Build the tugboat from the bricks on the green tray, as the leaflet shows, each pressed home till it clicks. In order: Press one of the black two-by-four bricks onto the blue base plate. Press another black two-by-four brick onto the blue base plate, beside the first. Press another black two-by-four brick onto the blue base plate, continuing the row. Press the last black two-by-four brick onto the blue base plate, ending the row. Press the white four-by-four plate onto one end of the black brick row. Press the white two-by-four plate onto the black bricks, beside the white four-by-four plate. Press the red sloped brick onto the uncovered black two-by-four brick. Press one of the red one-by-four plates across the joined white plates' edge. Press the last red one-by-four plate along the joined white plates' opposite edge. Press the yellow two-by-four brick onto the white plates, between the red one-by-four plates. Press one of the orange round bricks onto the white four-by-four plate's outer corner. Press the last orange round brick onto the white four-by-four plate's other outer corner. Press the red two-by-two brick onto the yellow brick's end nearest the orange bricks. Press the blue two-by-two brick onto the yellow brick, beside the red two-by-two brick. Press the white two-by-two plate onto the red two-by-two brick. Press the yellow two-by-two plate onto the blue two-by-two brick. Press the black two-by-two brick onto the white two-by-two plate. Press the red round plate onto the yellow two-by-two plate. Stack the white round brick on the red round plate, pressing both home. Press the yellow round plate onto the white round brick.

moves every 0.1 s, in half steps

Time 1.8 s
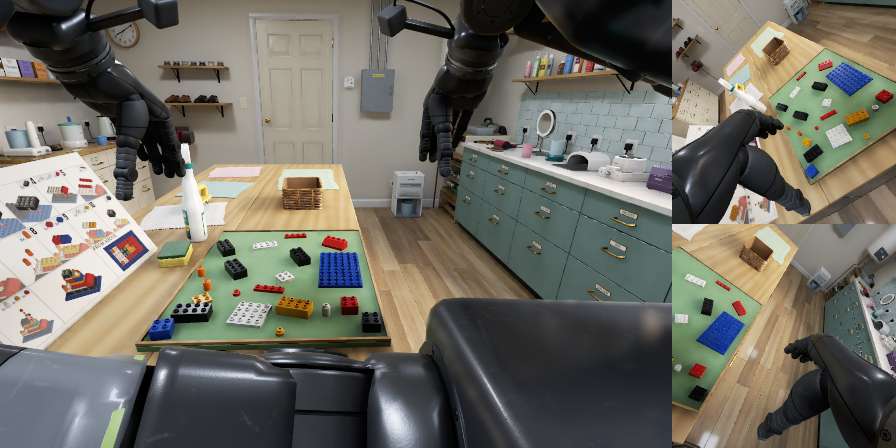C521 R538520376500600500504500600096t515488623i521606624m504606625r487607622l472604602e613495343 L442523354500600500496500400096t515512623i521394624m504394625r487393622l472396602e422514267

R502498499 L502498499
B500499503
B499495511
B499490522
B499485533
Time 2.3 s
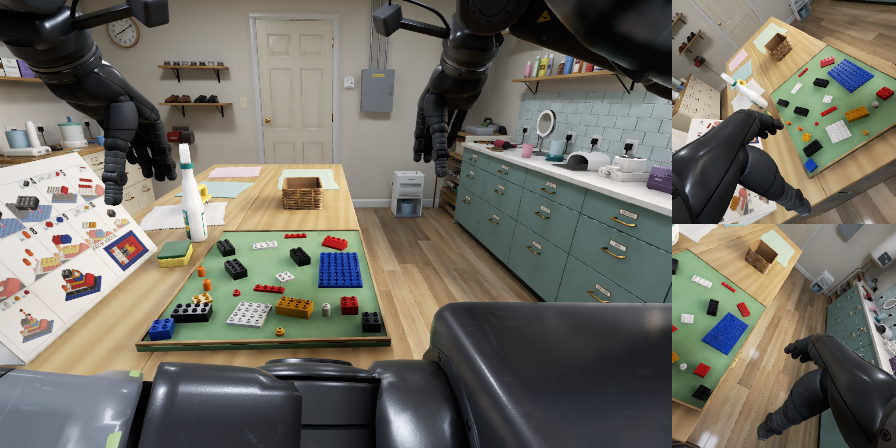C521 R535520375500600500500500600096t515488623i521606624m504606625r487607622l472604602e612495345 L441523349500600500500500400096t515512623i521394624m504394625r487393622l472396602e424514262

B499480543
B498476552
B498472561
B498470568
B498467573
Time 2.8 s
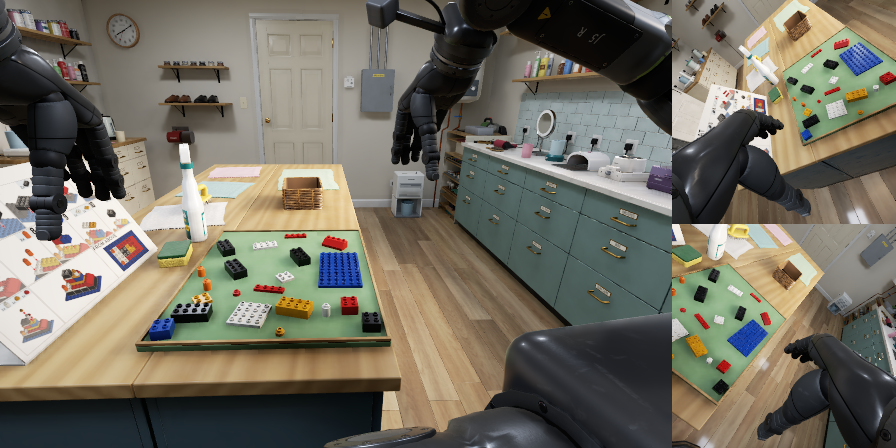C521 R527520369500600500479500598096t515488623i521606624m504606625r487607622l472604602e609495355 L440523323500600500521500402096t515512623i521394624m504394625r487393622l472396602e441514237

B498465578
B498464580
B499463582
B499463581
B498463580
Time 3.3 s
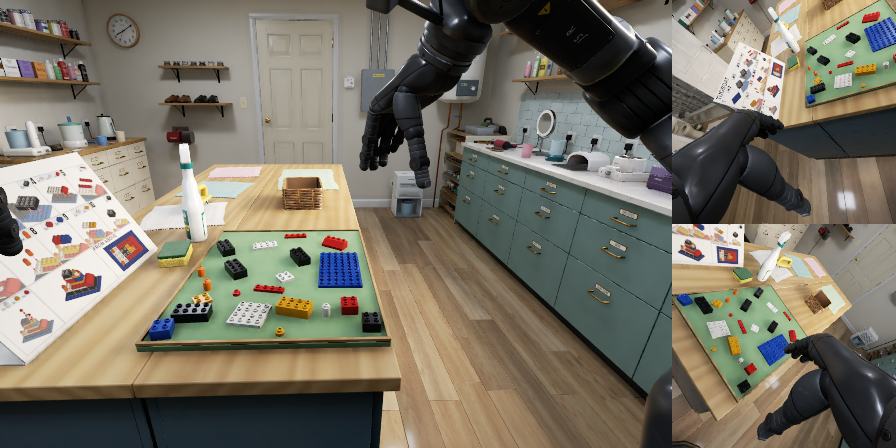C521 R518520357500600500451500587096t515488623i521606624m504606625r487607622l472604602e600495368 L449522288500600500549500413096t515512623i521394624m504394625r487393622l472396602e474514206

B498466575
B498467572
B498471564
R500500503 B498475556
B499479547
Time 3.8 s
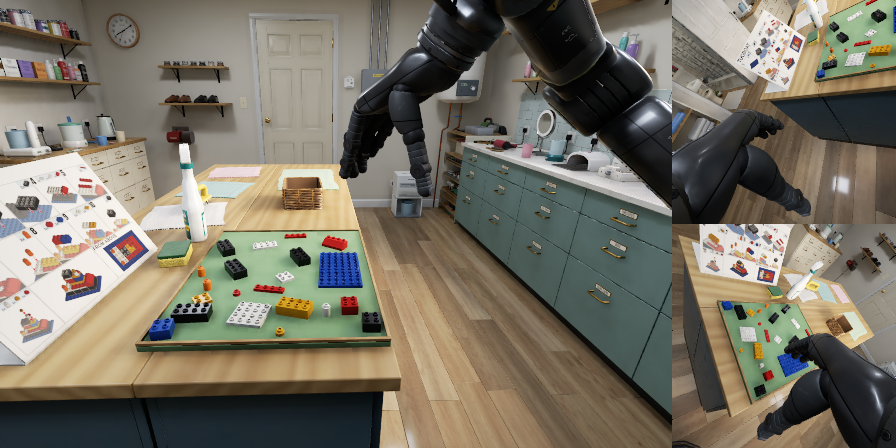C521 R514520346500600500432500573096t515488623i521606624m504606625r487607622l472604602e590495376 L463522263500600500568500427096t515512623i521394624m504394625r487393622l472396602e508515188

B499483538
B499487528
B499493516
L501498502 B500497507
B501495505
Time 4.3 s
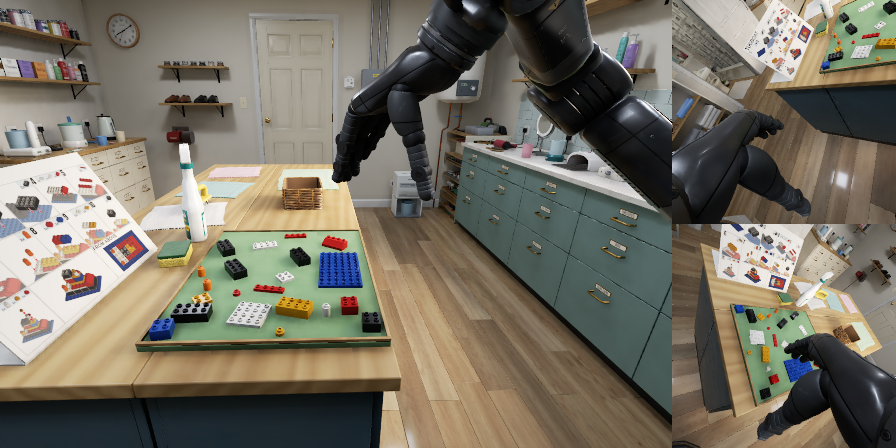C521 R513520343500600500427500568096t515488623i521606624m504606625r487607622l472604602e586495378 L467523255500600500573500432096t515512623i521394624m504394625r487393622l472396602e521515184

B503489509
B506481516
B508473523
B510466529
B512460535
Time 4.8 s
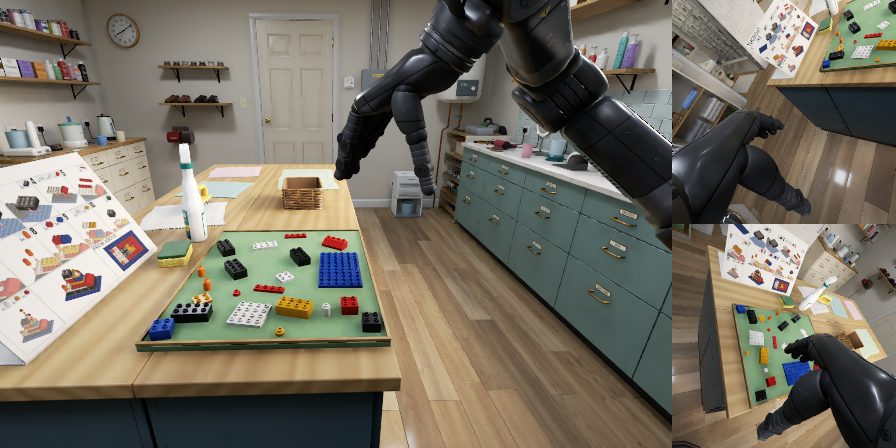C521 R514520348500600500422500562096t515488623i521606624m504606625r487607622l472604602e585495388 L476523258500600500578500438096t515512623i521394624m504394625r487393622l472396602e533514189

B515455540
B517449545
B519444549
B520439553
B521436557
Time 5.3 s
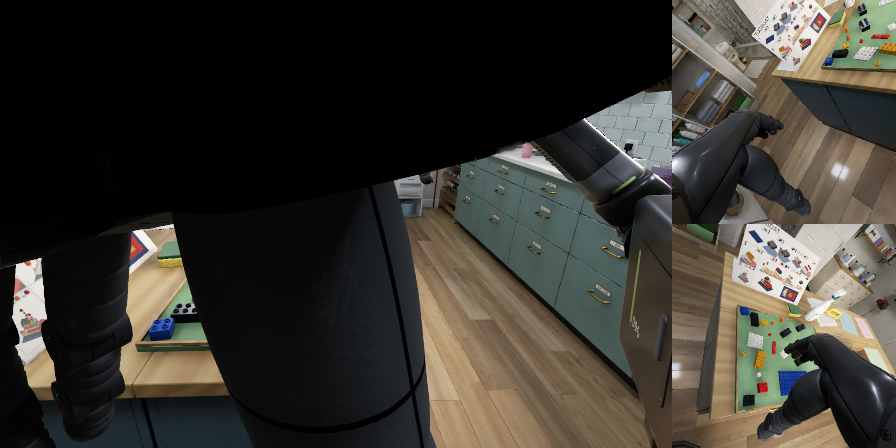C521 R515520359500600500412500547096t515488623i521606624m504606625r487607622l472604602e579495410 L494523263500600500588500453096t515512623i521394624m504394625r487393622l472396602e561514205

B522434559
B524431561
B524430562
B525430563
B525430563
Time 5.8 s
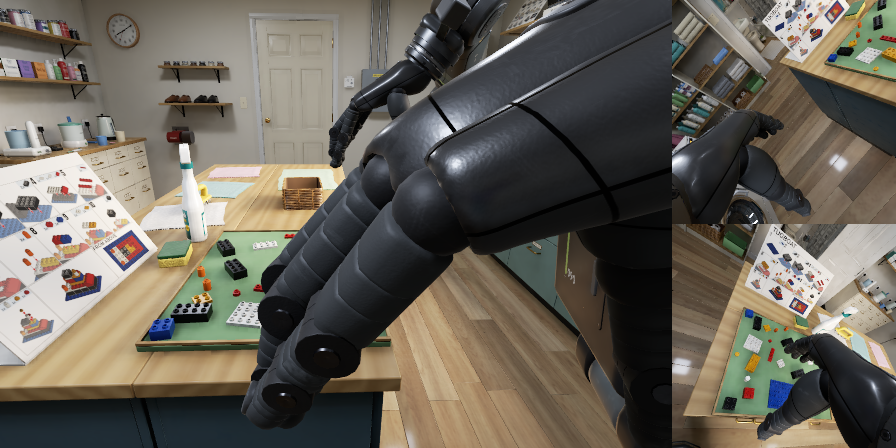C521 R514520373500600500404500526096t515488623i521606624m504606625r487607622l472604602e565495436 L515522275500600500596500474096t515512623i521394624m504394625r487393622l472396602e592514233

B524430561
B522433559
B521436556
B521438555
B519443551
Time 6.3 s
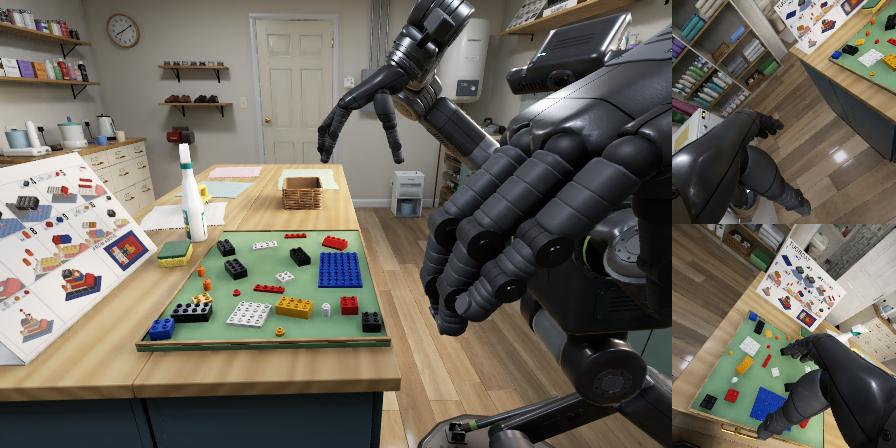C521 R510520386500600500400500505096t515488623i521606624m504606625r487607622l472604602e546495458 L531523290500600500600500494096t515512623i521394624m504394625r487393622l472396602e616515266

B518448547
B515453541
B513459535
B511465530
B509472525
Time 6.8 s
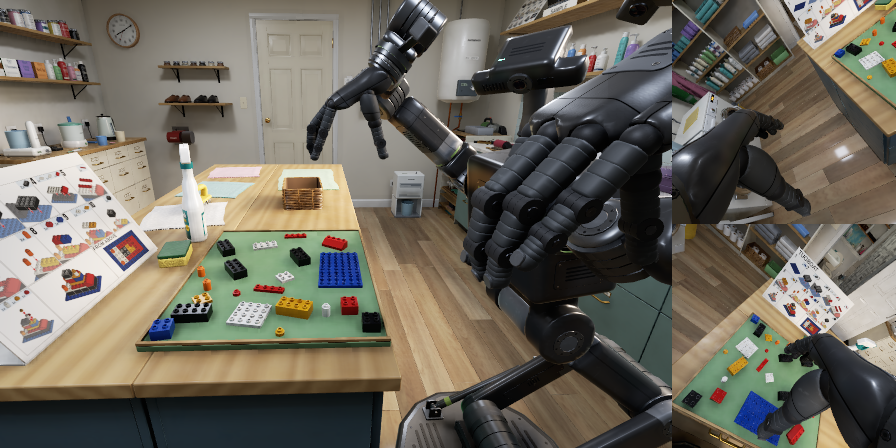C521 R506520394500600500400500492096t515488623i521606624m504606625r487607622l472604602e530495471 L539523302500600500600500508096t515512623i521394624m504394625r487393622l472396602e628515291

B506479519
B504487512
B502494505
hold
hold
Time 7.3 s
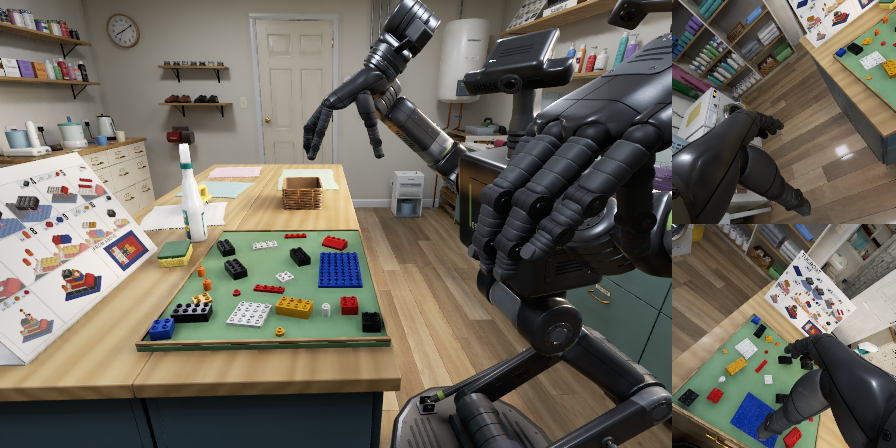C521 R505520395500600500401500489096t515488623i521606624m504606625r487607622l472604602e526495474 L541523304500600500599500511096t515512623i521394624m504394625r487393622l472396602e631515298

hold
hold
hold
hold
hold
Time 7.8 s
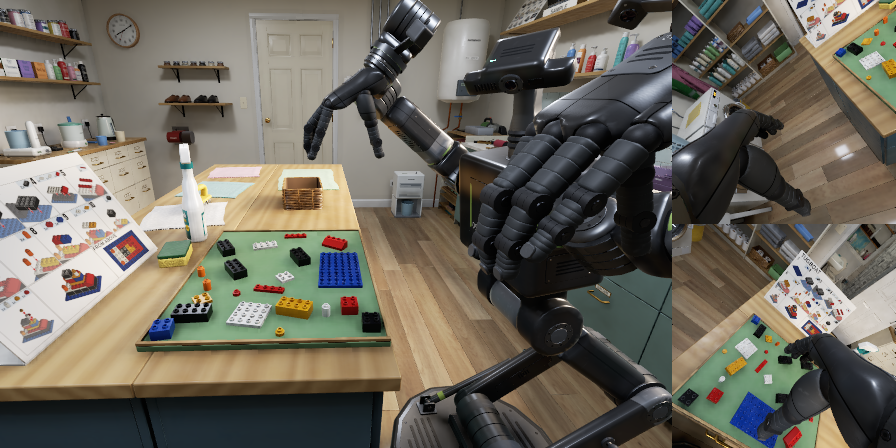C521 R505520396500600500401500489096t515488623i521606624m504606625r487607622l472604602e526495475 L541523305500600500599500511096t515512623i521394624m504394625r487393622l472396602e631514298

hold
hold
Ri501500500r500495501
Rm501500500r500472499l501485506
Ri502500500m502500500r501440477l505454502
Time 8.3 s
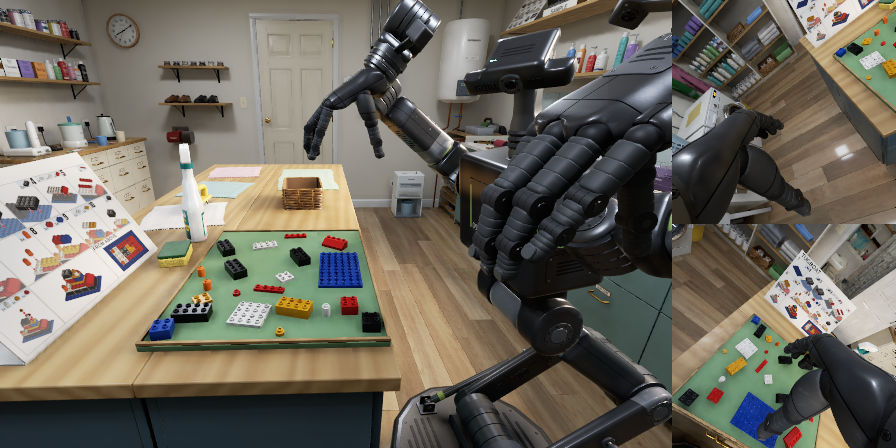C521 R505520396500600500401500489096t515488623i522605624m505606625r487586622l473594607e526495475 L541523304500600500599500511096t515512623i521394624m504394625r487393622l472396602e631514298

Rr502443452l507437477
Rr505469448l506455454
Rr502494470l504484459
Rr500499493l500500480
Rr500500498l500501494
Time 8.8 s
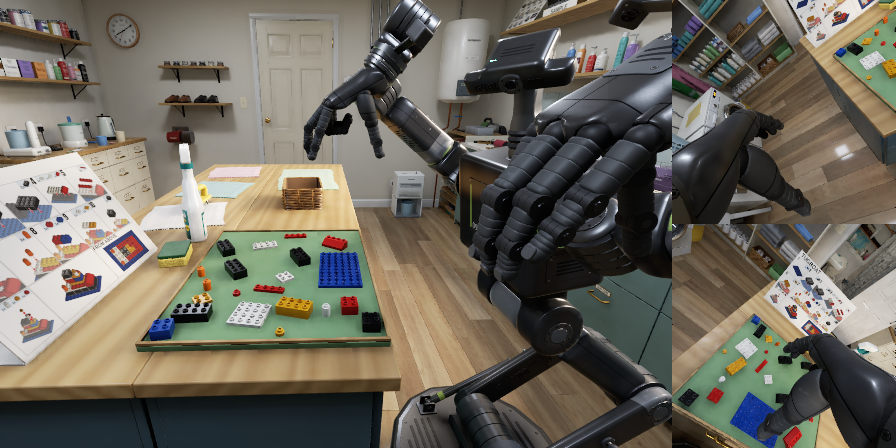C521 R505520396500600500401500489096t515488623i523606624m506606625r490540569l478539562e526495475 L541523304500600500599500511096t515512623i521394624m504394625r487393622l472396602e631514298

R497500505500502500500t500504501i500493501m500496500r500500498l501500497
R489500509500506500500t500510501i500487501m500490500e504494499
R477508513500512500500t500511501i501486501m500488500e508490504
R463520518500518500500t500512500i501496500m500488500r500500499e514484507
R449536524500524500500t500505500i500496500m500495500e511488507
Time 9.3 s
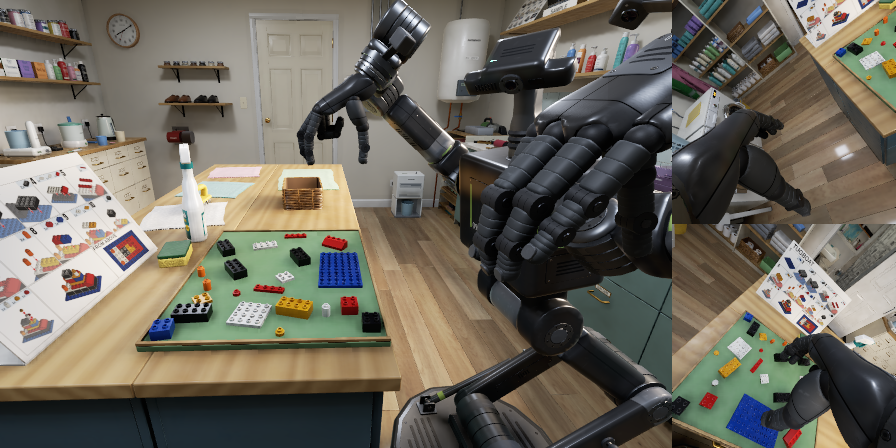C521 R499523398500600501400500498075t515502624i524592626m506592625r490540566l479539559e527494476 L541523304500600500599500511096t515512623i521394624m504394625r487393622l472396602e631514298

R436550529498532501500i500501500m501500500e498502504
R426564536498538501500t500505501i500496500m500498500r500500499
R417576540500542500500t500502500i500500499m500499500r499500500
R414582540500542500500t500502500i499500500
R413584539500544500500t500506500i500498500m500497500r500500499l500500499
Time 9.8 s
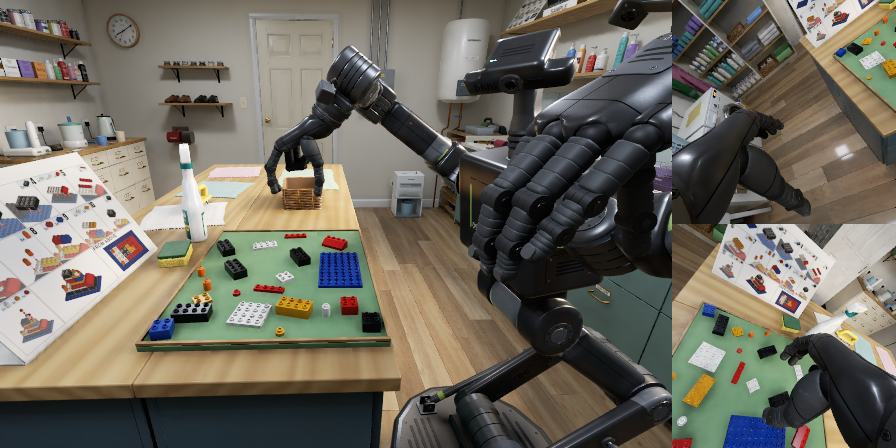C521 R479541406501600500405501531070t515505625i523590625m506591625r490540566l479539559e523499476 L541523304500600500599500511096t515512623i521394624m504394625r487393622l472396602e631514298

R413584539501544502500t500499500i500499500m500498500r501500500l500500501
R415584539501544502500t500498500m500499500l500500501
R417588540501542502500r500500501
R418586539498542501500
R420586538498542501500
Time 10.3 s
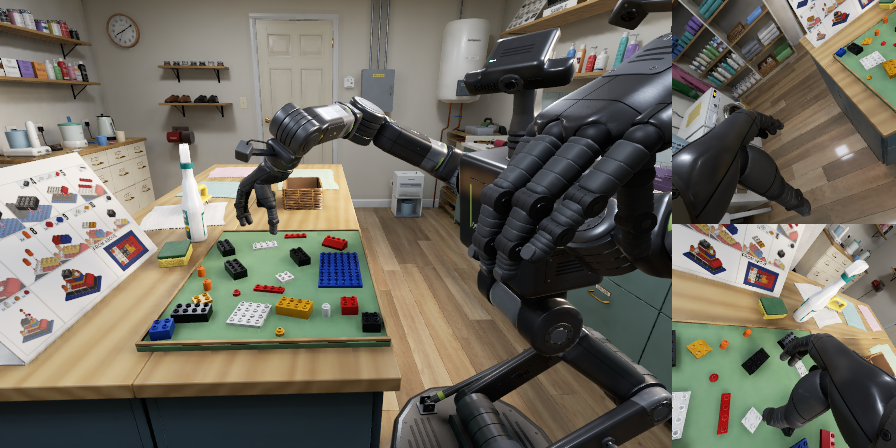C521 R458562415501600500423501564069t515504625i524589625m506589625r490540566l479539560e516512470 L541523304500600500599500511096t515512623i521394624m504394625r487393622l472396602e631514298

R426578533500538503500
R436570529501532502500e480576457
R449558524501526502500e483580464
R464546519500520500500e490570472
R477534513500514503500e495546478
